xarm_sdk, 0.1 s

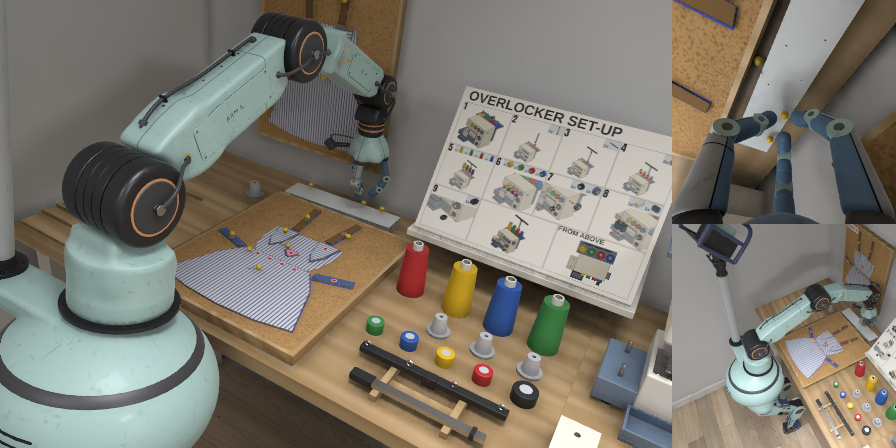R 648 -39 43, 4 0 -100, 100 -3 4, 20, tips 0 -18 147, 16 9 146, -16 9 146. Base. Camera -525 -574 668, 78 40 -49, 50 -86 9
arm.set_servo_cartesian([647.9, -38.9, 42.8, 177.6, 0.0, 88.3])
arm.set_gripper_position(122)
arm.move_thumb(0.0, -18.2, 146.7)
arm.move_index(15.8, 9.0, 146.3)
arm.move_middle(-15.9, 9.2, 146.3)
base.move(0.0, 0.0, 0.0)

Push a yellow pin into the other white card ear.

arm.set_servo_cartesian([648.9, -39.3, 30.8, 177.7, 0.0, 88.3])
arm.move_thumb(0.0, -18.1, 147.0)
arm.move_index(15.5, 9.4, 146.5)
arm.move_middle(-15.8, 9.0, 146.5)
base.move(0.1, 0.0, 0.0)
